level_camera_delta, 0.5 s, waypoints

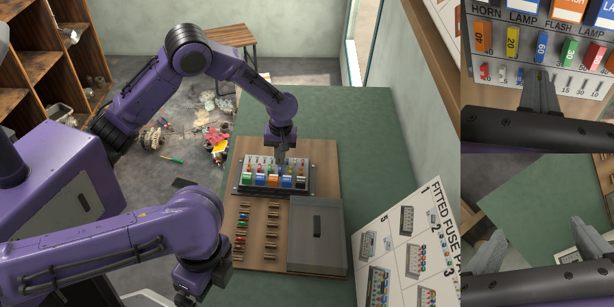R -80 612 299, 0 100 0, 48 0 88, 94. L 97 843 843, 0 100 0, -99 0 17, 4. Base. Camera 905, -5 69 72, 100 7 0

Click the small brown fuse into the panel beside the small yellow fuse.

R500500500 L499487500500501500511 B500500500
